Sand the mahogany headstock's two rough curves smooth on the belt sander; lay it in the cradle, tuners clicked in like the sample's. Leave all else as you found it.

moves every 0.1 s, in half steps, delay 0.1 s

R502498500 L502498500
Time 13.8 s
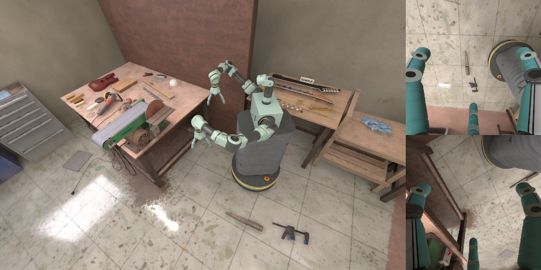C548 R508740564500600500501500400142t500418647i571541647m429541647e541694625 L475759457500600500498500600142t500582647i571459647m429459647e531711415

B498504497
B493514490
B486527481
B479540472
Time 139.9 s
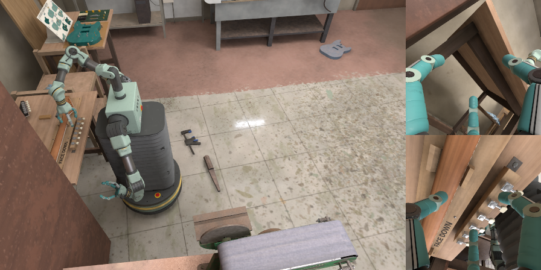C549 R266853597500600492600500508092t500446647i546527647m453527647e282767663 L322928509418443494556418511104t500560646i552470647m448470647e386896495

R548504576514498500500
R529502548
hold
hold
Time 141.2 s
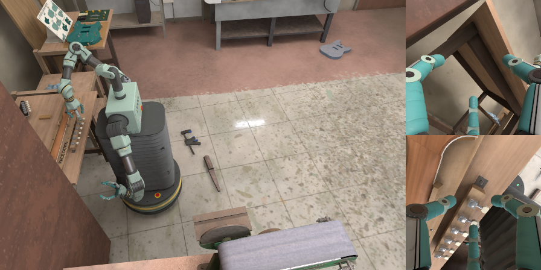C549 R274856610500600500600500509063t500462647i534520647m466520647e286764671 L322928509418443494556418511104t500560646i552470647m448470647e386896494

R502516503t500512500i489494500m511493500
R501516502t500505499i493496498m507496498
R501516502t500520492i475485487m525486487
R503516501t500505498i493496497m507496497
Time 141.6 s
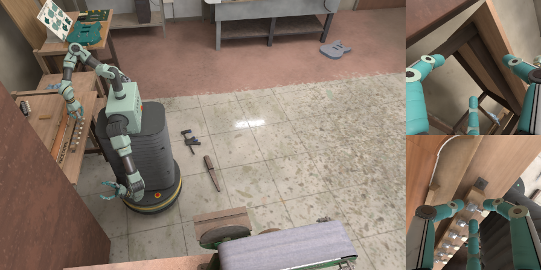C549 R274859610500600500600500510035t500474646i522513646m478513646e285766670 L322928509418443494556418511104t500560646i552470647m448470647e386896495

R504516502t500517493i480488489m521488489
R504514502t500492504i511506506m490506506
R502512503t500491505i512507507m488507507
R504510502500498500500t500486507m485509508
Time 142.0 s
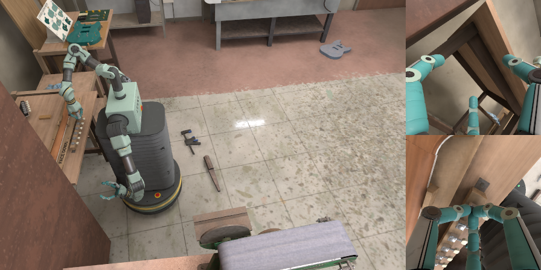C549 R274861610500600500600500510007t500484643i508504640m492504640e284767670 L322928509418443494556418511104t500560646i552470647m448470647e386896495

Rt500493503i516510508m483510508
Rt500499500i518511509m481511509
Ri520512509m479511509
Rt500502499i522513509m478512509
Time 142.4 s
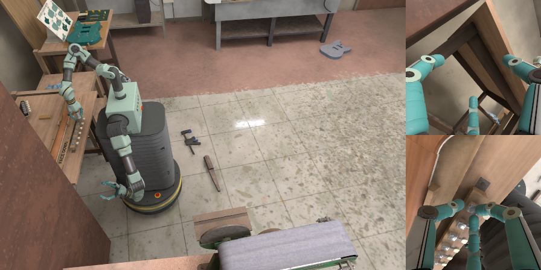C549 R274860609499600500599501510019t500474647i511506641m489508641e284767670 L322928509418443494556418511104t500560646i552470647m448470647e386896495

Ri523514509m486507505
R504510507i525515510m503498499
R503506508i527516510m508495497
R501504509i529518510
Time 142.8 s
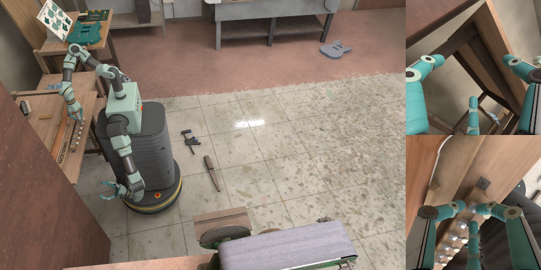C549 R274860609500600500599500511031t500476647i513507642m473516649e284767670 L322928509418443494556418511104t500560646i552470647m448470647e386896495

Ri530519510m504498499
R502504506i511507503
Ri488493497
Ri483490496
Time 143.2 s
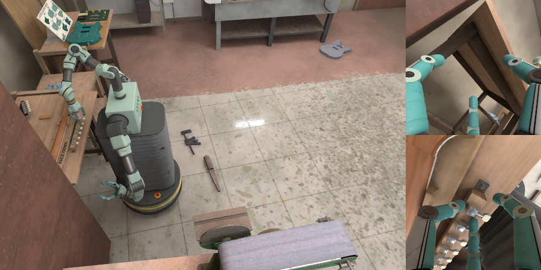C549 R274861610500600500599500510046t500476647i537522651m478513647e284767670 L322928509418443494556418511104t500560646i552470647m448470647e386896494

R503496501i487492496
hold
hold
R500498500
hold
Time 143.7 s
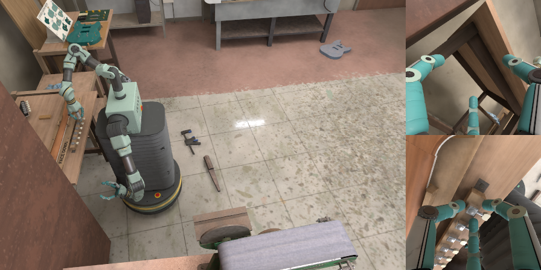C549 R274861610500600500599500510033t500476647i521513647m479513647e284767670 L322928509418443494556418511104t500560646i552470647m448470647e386896494

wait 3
Rt500505500i496497500m505497500
hold
Rt500505500i496497500m505497500
Rt500505500i495497500m505497500
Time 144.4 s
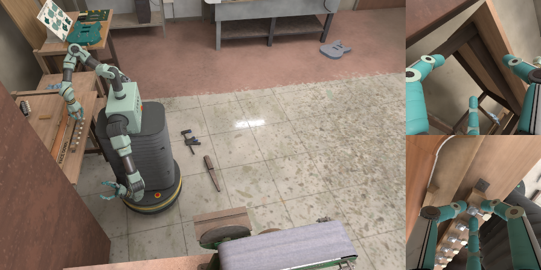C549 R274861610500600500599500510026t500480647i519511647m482511647e284767670 L322928509418443494556418511104t500560646i552470647m448470647e386896495

Rt500505500i495498500m505497499
Rt500500499i495497500m501499499
Rt500503498i496498498m505497497
Rt500508496i490495494m512493494
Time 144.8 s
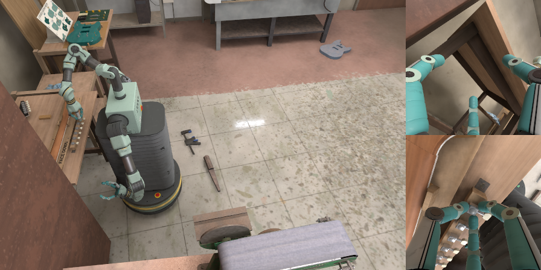C549 R274861610500600500599500510020t500482647i515509648m484509648e284767670 L322928509418443494556418511104t500560646i552470647m448470647e386896495

Rt500511496i489494493m514492493
Ri489494494
R503488501t500509496
R503468501
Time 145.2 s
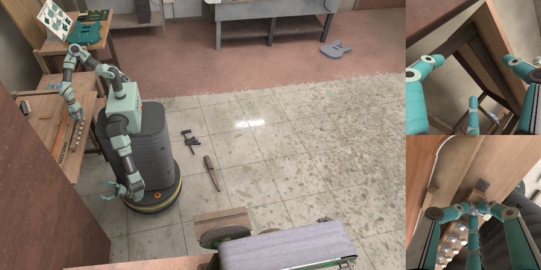C549 R274861610500600500599500510017t500484646i514508646m485508647e284767670 L322928509418443494556418511104t500560646i552470647m448470647e386896495

R501446502
R501430504
R491430516500494500500
R478442532500484500500
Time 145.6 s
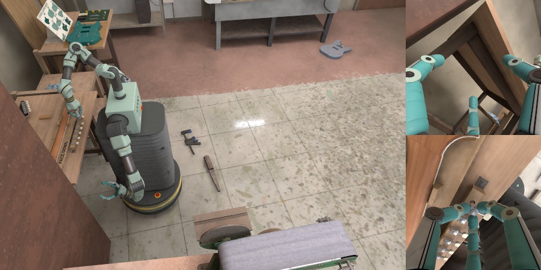C549 R273855610500600500599500510016t500485646i514507646m485508647e286764671 L322928509418443494556418511104t500560646i552470647m448470647e386896495

R462458552500474500500
R449472571500464500500
R440480583500458500500t500507497i488495494m513495494e519510557
R436484588500456500500e517516558
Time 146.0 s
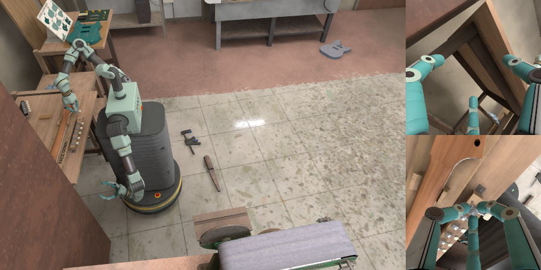C549 R268847616500600500598500522016t500485646i514507646m485508647e290763678 L322928509418443494556418511104t500560646i552470647m448470647e386896495

R439486584500456500500e510528558
R445488576501460502500e504534553
R456498561501468502500
R470512542501478502500
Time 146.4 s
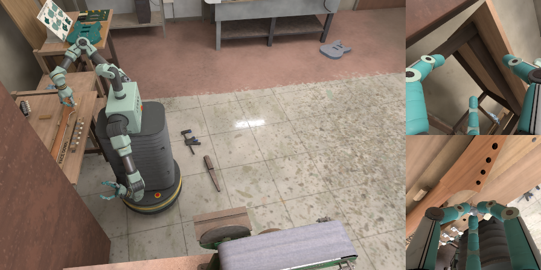C549 R258845630500600499590500544016t500485646i515507646m486508647e293766688 L322928509418443494556418511104t500560646i552470647m448470647e386896495

R484520523
hold
hold
R503500501
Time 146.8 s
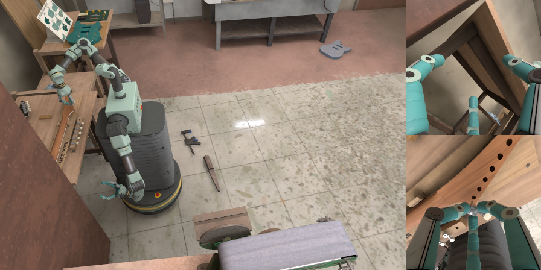C549 R254847635500600500585500552016t500485646i515507646m486508647e292770691 L322928509418443494556418511104t500560646i552470647m448470647e386896495

hold
hold
Ri487496494m513495494
hold
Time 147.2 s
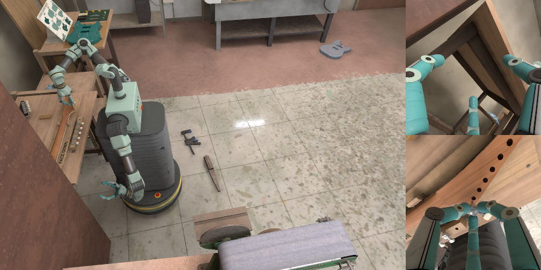C549 R254848635500600500585500552016t500485646i515507646m486508647e292770691 L322928509418443494556418511104t500560646i552470647m448470647e386896495

hold
hold
hold
R503504501505502497500
R501512502508504494500e483510485
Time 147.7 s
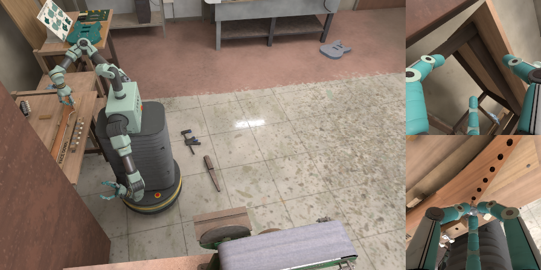C549 R254848635500600500585500552016t500485646i514508646m485508647e292770691 L322928509418443494556418511104t500560646i552470647m448470647e386896495

R500520500e477520487
R500524500505502497500e478528496
R500524500
R501524502
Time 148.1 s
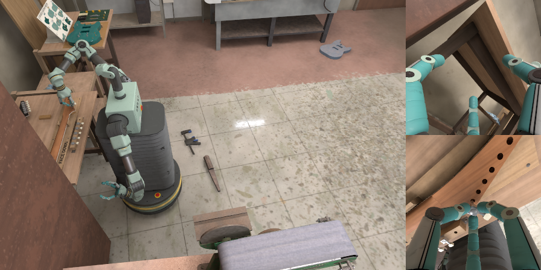C549 R254851635503600504586496551016t500485646i514508646m485508647e289772690 L322928509418443494556418511104t500560646i552470647m448470647e386896495

R503524501i487495493m514495493
R503524501
R503518501
hold
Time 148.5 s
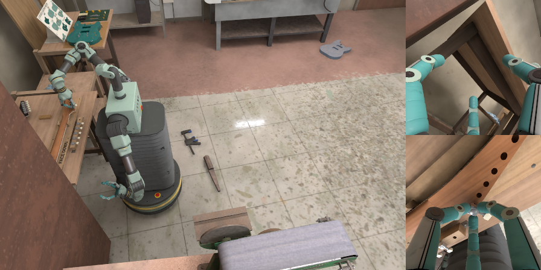C549 R254855635503600504586496551016t500485646i514508646m486508647e288775690 L322928509418443494556418511104t500560646i552470647m448470647e386896495

hold
hold
hold
Rt500503499i493498497m507498497
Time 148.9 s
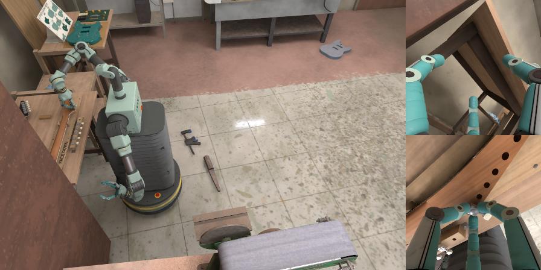C549 R254856635503600504586496551016t500485646i514508646m486508647e287776690 L322928509418443494556418511104t500560646i552470647m448470647e386896495

Rt500501500i499500500m501500500
Rt500499500i501501500m499501500
Rt500497500i502501500m498501500
Rt500496499i503502499m497502499
Rt500494500i505503500m495503500
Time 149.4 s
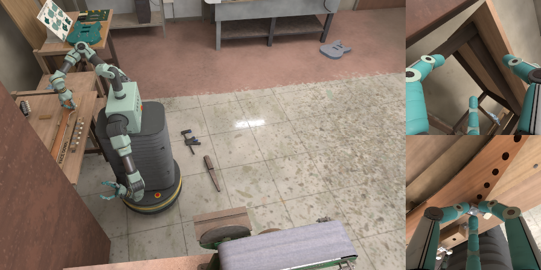C549 R254856635503600504586496551021t500483646i517509646m483509647e287776690 L322928509418443494556418511104t500560646i552470647m448470647e386896495

Rt500495500i504503500
Rt500496501
hold
hold
R503488501t500499500
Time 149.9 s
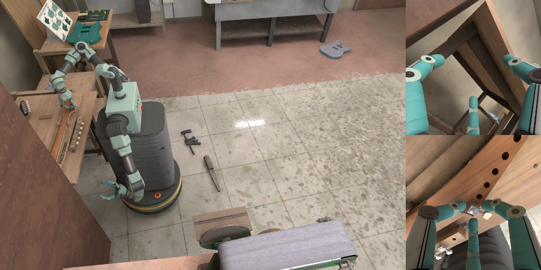C549 R254856635503600504586496551032t500477646i521512646m479512647e287776690 L322928509418443494556418511104t500560646i552470647m448470647e386896495

R503468501
R504452495500502500500
R510446486500506500500
R522458464498514501500
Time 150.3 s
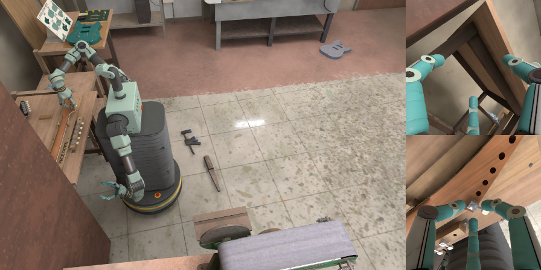C549 R254852635503600504586496551033t500476646i521512646m479512647e288774690 L322928509418443494556418511104t500560646i552470647m448470647e386896495

R537478437498522501500
R552496412497530502500
R561506397498536504500
R565508389498538504500e472488425
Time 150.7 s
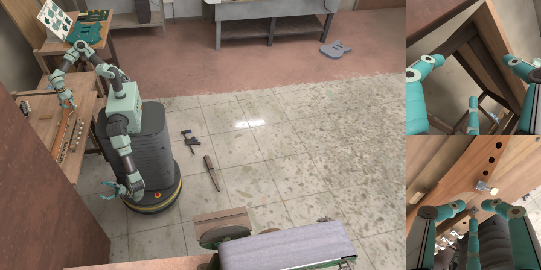C549 R260848625502600503592497540033t500476646i521512646m479512647e288771686 L322928509418443494556418511104t500560646i552470647m448470647e386896495

R567510388498540504500e472486415
R566512393497538502500e474490414
R560518402497536502500
R547528423497528502500
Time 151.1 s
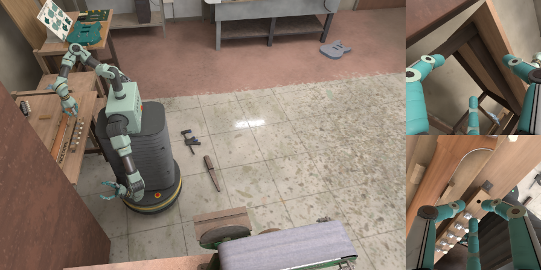C549 R270850607500600502598499520033t500476646i521512646m479512647e283769673 L322928509418443494556418511104t500560646i552470647m448470647e386896495

R532542450497518502500
R518552473
R509554492497504499500
R504544499
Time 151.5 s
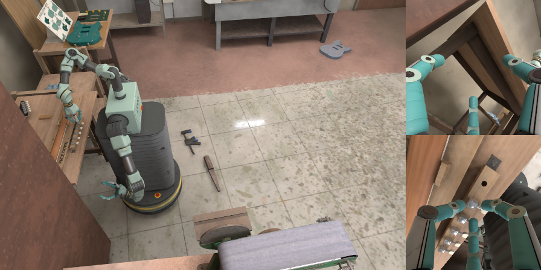C549 R275857598499600501600500509033t500476646i521512646m479512647e280771663 L322928509418443494556418511104t500560646i552470647m448470647e386896495

hold
hold
hold
hold
